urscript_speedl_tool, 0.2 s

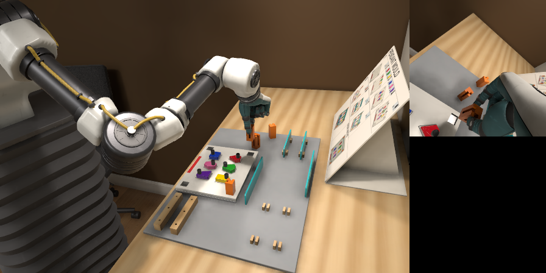R 90 436 807, 0 100 0, 39 0 92, 7, tips 15 31 124, 16 60 125, 6 45 63, -10 43 56, -22 41 51. Base. Camera 559, -5 49 87, 99 10 0

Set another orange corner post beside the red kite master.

speedl(in_tool([0.009, -0.003, 0.133, -0.01, 0.01, 0.13]), a=5)
rq_move(255)
set_thumb([0.000, 0.000, 0.000])
set_index([0.000, 0.000, 0.000])
set_middle([0.000, 0.000, 0.000])
set_ring([0.000, 0.000, 0.000])
set_little([0.000, 0.000, 0.000])
set_base([0.000, 0.000, 0.00])
